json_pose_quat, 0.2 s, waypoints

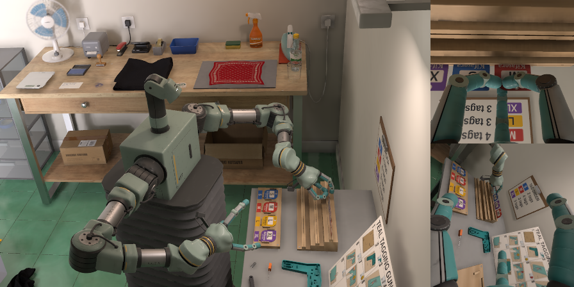R 403 -220 278, 31 93 -20, 89 -21 40, 142, tips 0 -82 147, 71 41 147, -71 41 147. L 583 242 89, 68 20 -70, -58 73 -36, 5, tips 0 9 133, 9 -5 133, -10 -6 147. Base. Camera 875 -1336 1383, -36 75 -55, 92 38 -8
{"right": {"position": [0.403, -0.220, 0.278], "rotation": [0.253, -0.519, -0.575, -0.579], "gripper": 0.142, "thumb": [0.000, -0.082, 0.147], "index": [0.071, 0.041, 0.147], "middle": [-0.071, 0.041, 0.147]}, "left": {"position": [0.583, 0.242, 0.089], "rotation": [0.383, -0.364, 0.848, -0.045], "gripper": 0.005, "thumb": [0.000, 0.009, 0.133], "index": [0.009, -0.005, 0.133], "middle": [-0.010, -0.006, 0.147]}, "base": [0.000, 0.000, 0.000]}

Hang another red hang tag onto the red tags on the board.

{"right": {"rotation": [0.253, -0.519, -0.575, -0.580]}, "left": {"position": [0.583, 0.242, 0.088], "gripper": 0.004, "index": [0.009, -0.005, 0.132], "middle": [-0.009, -0.005, 0.146]}}
